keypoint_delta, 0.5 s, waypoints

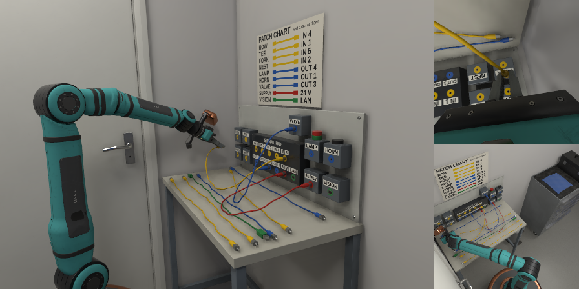R 3 264 1444, 70 60 39, -48 0 88, 12. Camera 406, -1 18 98, 100 3 0

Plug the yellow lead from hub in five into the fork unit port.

R524518517503499490518500471
